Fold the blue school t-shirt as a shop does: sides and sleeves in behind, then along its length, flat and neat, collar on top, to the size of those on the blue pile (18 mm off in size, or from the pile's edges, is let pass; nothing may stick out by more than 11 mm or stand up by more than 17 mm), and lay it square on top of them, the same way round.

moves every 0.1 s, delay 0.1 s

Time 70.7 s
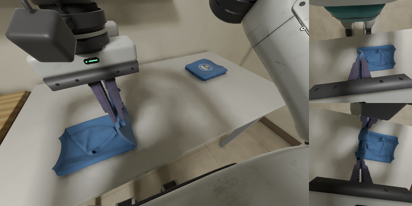C547 R464558322502600496409500460007e535496304 L478558289500600500409500460008e408508267 E482547

R515500505500504500500 L510499503500504500500 B500500522
R516500506500504500500 L511500503500504500500 B500500523
R517499506500504500500 L512500503500504500500 B500500523
R517500505500504500500 L512500504500505500500 B500500523
R518500505500505500500 L512500504500505500500 B500500523
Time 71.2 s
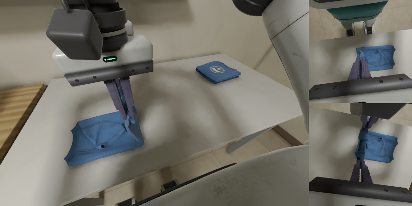C547 R473558325501600496406500467007e544494306 L484557291500600500405500468008e415508270 E482547

R518500505500505500500 L513500503500504500500 B500500524
R518500505500504499500 L513500503500504500500e511496503 B500500524
R518500504500505499500 L513500503500505499500 B500500524
R519500504500505500500 L513500502500505499500 B500500523
R519500504500505500500 L513500502500505500500 B500500523
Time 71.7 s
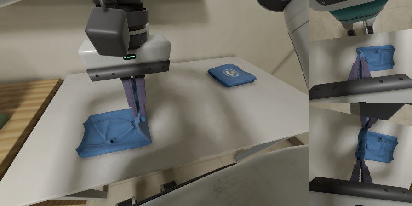C547 R483558327501600496403500476007e554493307 L492558293500600500403500476008e421507273 E482547

R519500503500504500500 L513500502500505500500 B500500522
R518500503500504500500 L513500502500504500500 B500500522
R518500503500504500500 L513500501500504500500 B500500521
R517500502500504500500 L512500501501504500500 B500500520
R517499502500505500500 L511500501501504500500 B500500519
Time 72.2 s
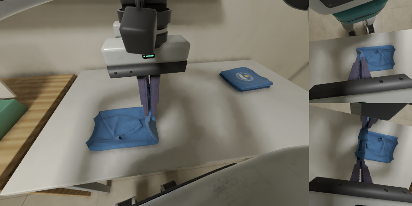C547 R493558329500600496401500484007e564493307 L499558294500600500401500485008e428507275 E482547

R516500502500504499500 L511500501500504500500 B500500518
R515500501499503499500 L511500501500504500500 B500500517
R514500501499504500500 L510500500500504500500 B500500516
R514500501500504500500 L510499500500503500500 B500500515
R513500500500503500500e512497496 L509500500500503500500 B500500513
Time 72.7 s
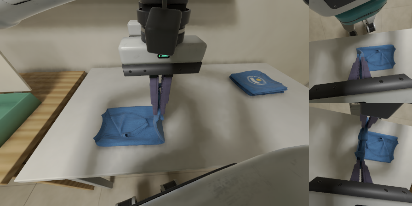C547 R501558330500600495400500492007e571493306 L504558294500600500400500491008e433507276 E482547

R512500500500503500500 L508500500500503500500 B500500512
R511500500500502500500 L508500500500503499500 B500500510
R510500500500502500500 L507500500 B500500508
R509500500500502500500 L506500500500502500500 B500500507
R507500500500502500500 L505500500 B500500505
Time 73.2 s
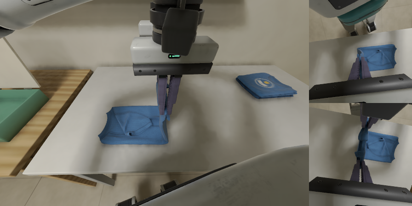C547 R507558330500600495400500496007e577493305 L508558294500600500400500496008e437507277 E482547

R505500500 L504500500500501500500 B500500503
R504500500500501499500 L503500500500501500500
R504500500 L502500500500501500500
L501500499
R501500500
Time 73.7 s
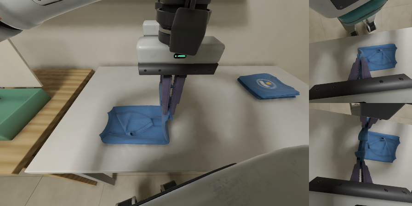C547 R510558330500600495400500498007e579493304 L510558294500600500400500498008e439507277 E482547

hold
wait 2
R495500500500500499500 L495500500500500499500
R490501500 L490500500
R487501499500500498500 L487501500500500498500
R487501499500501498500 L487501499500501498500
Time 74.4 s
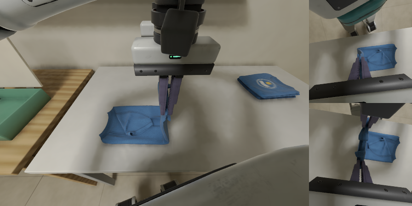C547 R507558329502600495400502498007e575492305 L507558294502600500400502498008e434508276 E482547

R486501499500501498500 L486501500500501498500
R485502500500500498500 L485502500499500498500
R484503500500500498500 L483504499499500498500
R483504499500501498500 L482504499500501498500
R482504499501501498500 L482504500500501498500
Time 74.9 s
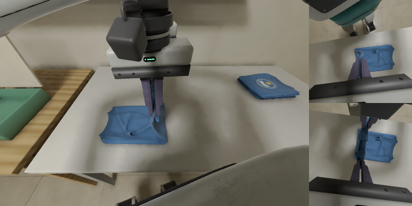C547 R499559329506600495400506500007e564492306 L499559293506600500400506499008e423511275 E482547

R481505500501500498500 L482504500499500498500
R481506500500500498500 L482505500499500498500
R481507500500500498500 L481507500500500498500
R481508500500500498500 L481509500500500498500
R481511500500500497500 L481511500500500498500
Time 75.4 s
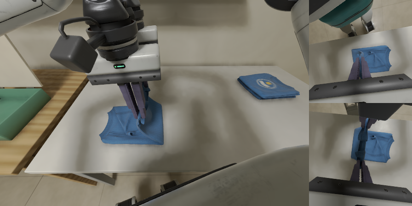C547 R488563329511599495401511500007e551494307 L488562293510599500401510500008e411517272 E482547

R481513501 L481513500500500498500
R482514500501499498500 L481513500500500498500
R483514500501499498500 L482514500500500498500
R483515500500500498500 L482515500500500498500
R483515501 L483515500500500498500
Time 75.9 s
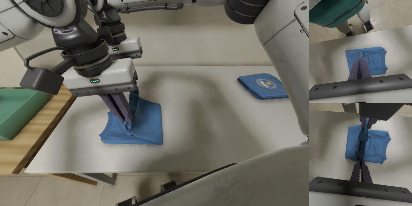C547 R478570329515599496401515499007e537499307 L478570293515599500401515500008e400524267 E482547

R484515501500500499500 L484515500e482509488
R485516500501500498500 L485516500499500499500
R486517500 L485516500499500498500
R486517500500500499500 L486517500
R487517500 L488517500
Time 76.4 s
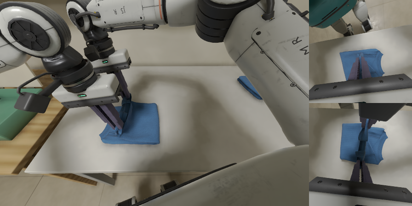C547 R470578329518598496402518500007e528505306 L470578293518598500402518500008e392529261 E482547

R489517500 L489517500
R491516501 L490516500501500499500
R491515500 L491516500
R491515500 L492515500500500500500
R493515500 L493514500
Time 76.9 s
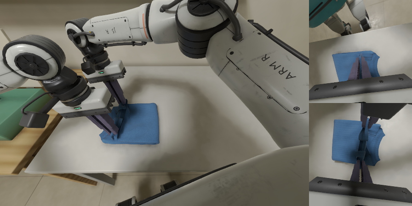C547 R464588329519598495402519500007e520513305 L464588293519598500402519500008e387536256 E482547

R495514500 L494513500
R495512500 L495513500
R496511500 L496511500
L498506500
R499502500
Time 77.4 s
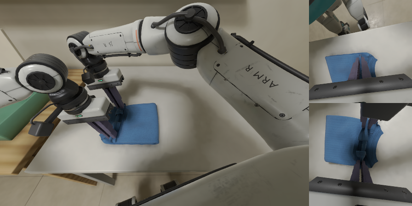C547 R461595329519598495402519500007e518517305 L461595293519598500402519500008e385540254 E482547

hold
R500500500
R500500500500500500511 L500500500500500500510
R498500500500500501500 L498500500500500502500
R495499500500500504521 L495499500500500504520
R494499501500500506500 L494499500500500506500
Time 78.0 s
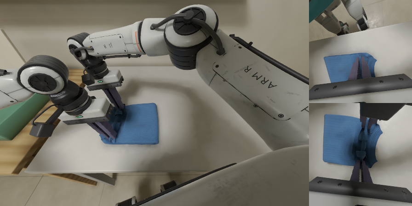C547 R460595329516599496401516500007e518517305 L460595293516599500401516500024e385539254 E482547

R493499501500500506527 L493499500500500507510
R492499500500500507500 L492499501500500507500
R491499500500500507500 L491500500500500506500
R490500500500500507500e506495502 L490500500500500507500
R488500500500500507500 L488500500500500507500
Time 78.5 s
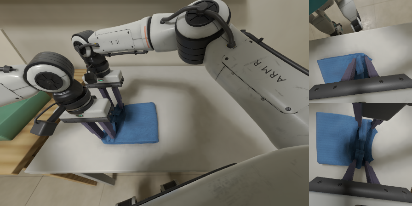C547 R455595329503600496400503500034e523515307 L455595293503600500400503500034e388536257 E482547

R488500501500501506500 L487500500500500506500
R487500500500501505500 L487500500500500505500
R486499499500500504500 L487499500500500504500
R487498500500500504504 L488498500500500504504
R490496500500500504500 L490495500500500504500
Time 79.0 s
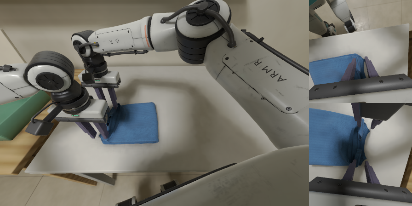C547 R449594329495600496400495500034e522515307 L449594293495600500400495500034e387535257 E482547

R494492500500500503514 L493492500500500503514
R498487500500500501500 L498488500500500500500e499490498
R503485500500500498510 L503485500500500498524
R510487500500500497500 L510486500500500497500
R516490500500500496504 L516490500500500496504
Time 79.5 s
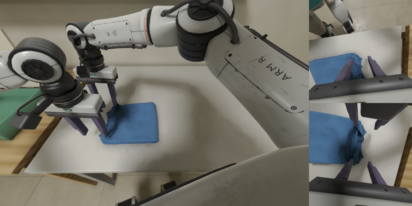C547 R448588329493600496400493500058e522513307 L448588293494600500400494500058e387530256 E482547

R519496500500500495500 L519497500500500496500
R517501500500500496500 L517501500500500496500
R510502500500500497500 L510502500
R503501501 L503501500500500499500
hold
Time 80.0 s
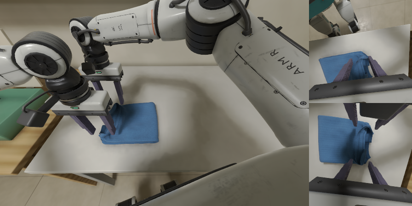C547 R455587329500600496400500500062e526510307 L455587293500600500400500500062e389530259 E482547

hold
hold
R504500499499500500492 L503500503501500500492
R508500498498500500481 L507500505502500500481
R510500497498500500500 L510500507502500500500
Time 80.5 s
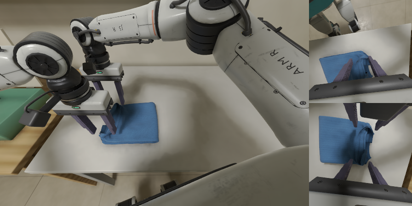C547 R457587329500600494400500500062e527510308 L457587294500600502400500500062e390530260 E482547

R511500497498500500469 L511500508503500500469
R512501497497500500500 L512501509504500500500
R512501497496500500488 L513501509504500500489
R513502496496500500500 L513501510504500500500
R514502496497500500490 L513502510504500500489
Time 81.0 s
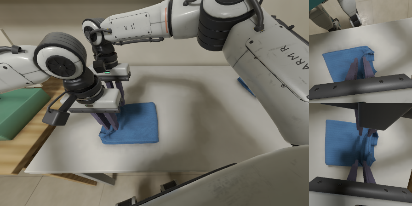C547 R463587327500599489400500500019e534509311 L463587299500600508400500500020e395530264 E482547

R514504496497500500500 L513503511505500499500
R514506496496500500493 L514505512505500499493
R513508497496500500500 L513507511504500500500
R510509498 L511509509504500500500
R505510499 L506510505
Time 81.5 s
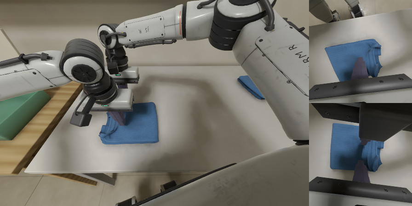C547 R470591325500599483400500500000e541511314 L470591305500599516400500500000e400531268 E482547

R500511500499500500500 L501511502
R498511500 L498512501
R496510500 L496511500
R493506500 L493507499
R490502500 L490503500
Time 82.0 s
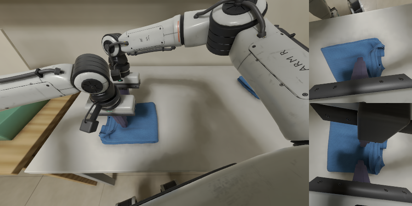C547 R469596325500598482400500500000e539514314 L469596306500599517400500500000e399535267 E482547

R488501499 L489501500
R489501499 L488501500
R489501500 L489501500e493497494
R489500501 L489500500
R488500500 L489500500500500501500
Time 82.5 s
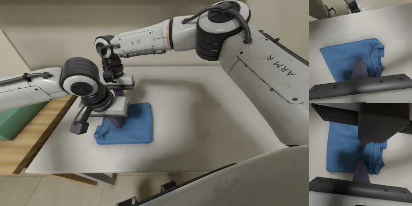C547 R463598325500598482400500500000e533517313 L463598306500598517400500500000e394535264 E482547

R488501500 L488501500
R489500500 L489500500
R490500500500500501500 L490500500
R494500500 L494500500
L498500500500500501500
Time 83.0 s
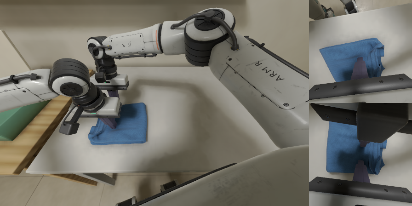C547 R458598325499598482400499500000e528518311 L458598306500599517400500500000e391536261 E482547

hold
hold
hold
R500502500 L500502500500500499500
R500504500501500499500 L500504501
L500503500500500500500
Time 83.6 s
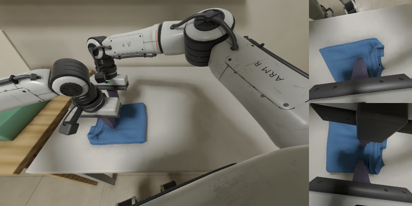C547 R457598325499598482400499500000e528519311 L458598306499599517400499500000e391536261 E482547

R500501500500500502512 L499501500500500502512
R497500500499500504500 L497500500500500504500
R494500501500500506518 L495500501500499506518
R495500501500501506500 L494500501500499506500
R497500500500501505507 L496500500500500504512
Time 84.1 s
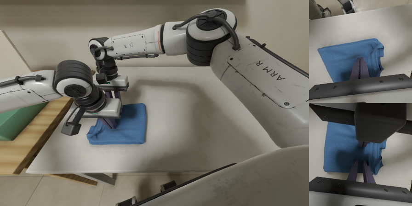C547 R456598325493598483400493500018e531518313 L456598306493598517400493499018e393535263 E482547

R496500500 L497500500500500502500
R495501500500500500507 L497501500500500501507
R495501499 L496501500500500500500
R496501499500500499507 L495501500500500499507
R496501500 L495501500500500499500
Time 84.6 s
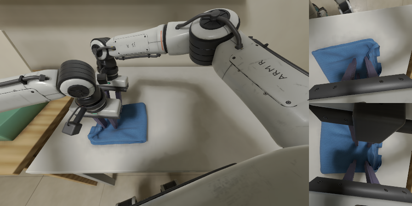C547 R454598325490598483400491501032e531519313 L454598306490598517400490499032e393534262 E482547

R496501500499499499507 L496501500500500498507
R496501500499499498500 L496501500
R496501500500500498507 L496501500500500499507
R495501500 L496501500500500499500
R496501500500500499507 L496501500500501499507
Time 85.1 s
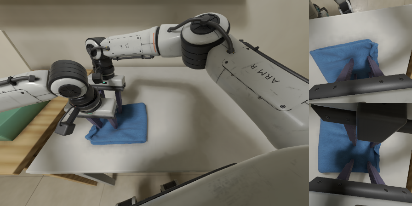C547 R452598325494598482400494501053e525520310 L452598306493598517400493499053e389535259 E482547

R496501500500500499500 L496501500500501498500
R496501500500500498507 L496501500500500498507
R496501500 L496501500500500499500
R495502500500500499507 L496501501500500499507
R495501501500500499500 L496501501500500499500
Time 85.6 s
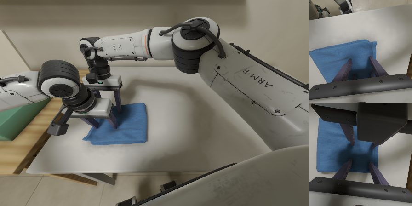C547 R450598325496598482400496501074e520522308 L450598306497598517400497500074e387536256 E482547

R496501500500500499507 L496501500500500499507
R496501500501500499500 L496501500500500499500
R496501500501499499507 L496501500500500499507
R496501501 L495501500
R496501501500500499507 L496501500500500500507
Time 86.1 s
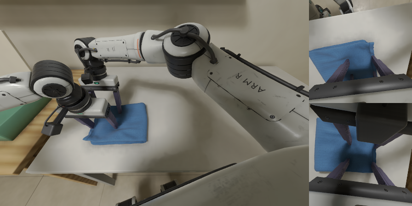C547 R448598325499599483400499500088e516523306 L448598306499598517400499500088e385537254 E482547

R495501500 L496501500500500500500
R496501500500500500505 L496501500500500499505
R497501501 L496500501
R497501500 L497500501
hold
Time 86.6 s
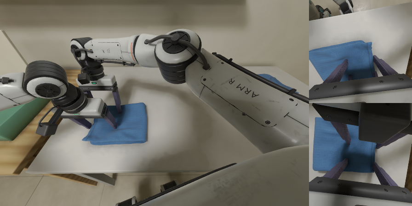C547 R446599325500598483400500500100e512525303 L445599306501598517400501500100e383537252 E482547

hold
hold
R499500500
R499498501 L500497500
R499495501 L500492499499500501500
R500493500 L500490498
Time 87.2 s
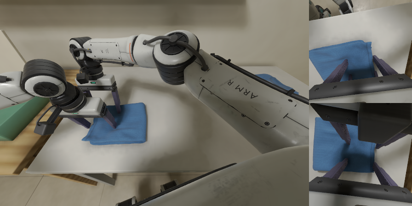C547 R445597325500599483400500500100e512525303 L445597306500599517400500500100e383536252 E482547

R501492500501500500500 L501489497499500500496
R501491501502500500500 L501489495497500500500
R500490502502500500495 L501489493497500501488
R501490502502500500500 L502489490497500501500
R501491502502500501488 L502491488496500501485
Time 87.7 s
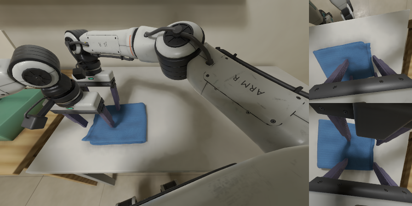C547 R445593325500599485400500500100e513522303 L446591303499599513400499500088e384534253 E482547

R501492503503500501500 L502494488495500501500
R502493503504500501478 L502497489495500501492e502495502
R502495503504500501500 L501499490495500501500e504494503
R503496503504501501478 L501499490495500501494
R503498503504500501500 L502499491496500501500
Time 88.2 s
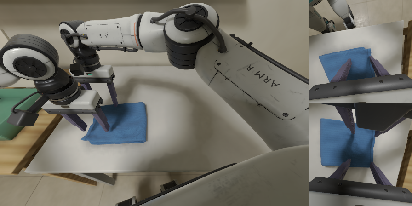C547 R446588327498600493400498500066e518515304 L447587296497600503400497500066e385529254 E482547

R503499502503500501500 L502500493496500501500
R501500502502500501500 L501500496
R500500501
hold
hold
R497502499500499499497 L498503500500499499497
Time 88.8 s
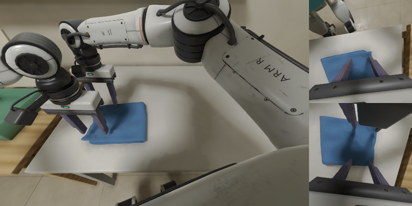C547 R447588328497600497400497500066e520513305 L447587294496600500400496500066e386529255 E482547

R493505499501499498500 L496506500500498498495
R493508499501499498500 L496508500500498498500
R495510499501498498500 L498509500500499498500
R497511500501498498496 L499510500500499498500
R497510500501499499495 L498511500500499498496
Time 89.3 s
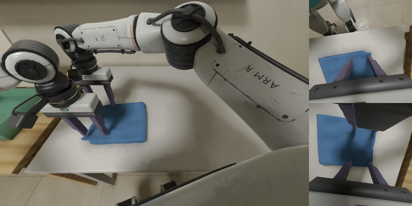C547 R444591327500600498400500497059e514517302 L446591294500600500400500497061e384532252 E482547

R498510500501499499500 L499511500
R499510500501499499500 L500510500500499499500
R499509500501499499500 L500509500
R500508500 L500508500500499499497
R500507500501499499497 L500506500500499499509
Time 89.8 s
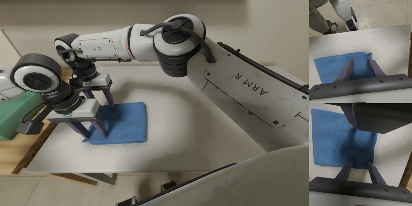C547 R443597327502600499400502495058e512520302 L445597294502600500400502496054e383535251 E482547

R500506500501500499508 L500505500
R500504500500500500500 L500504500
R500503500 L500503500
L500503500
hold
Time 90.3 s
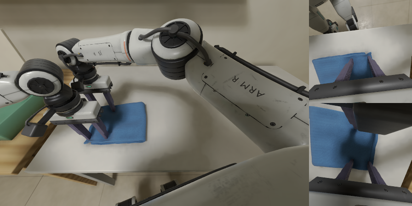C547 R444598327503600500400503495056e512521302 L445599294503600500400503495056e383536251 E482547

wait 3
R501502500500500500496 L501502500500500499496
R502502500500500500492 L502502500500500499492
R502502501 L502502500
R503502501500500499490 L503502500500500500490
R502502500500500499496 L503502500
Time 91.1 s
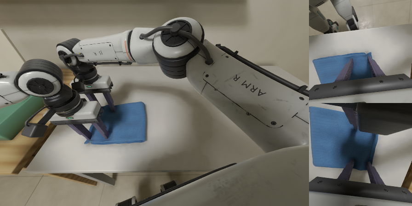C547 R444598328503600500400503495047e512521302 L446598294503600500400503495052e383536251 E482547

R502502500500500500494 L502502500500500500494
R503502500 L503502500
R503502500500500500495 L503502501500500499495
R502502500500500499500 L503502501
R502503501499500499495 L502502500499500500495
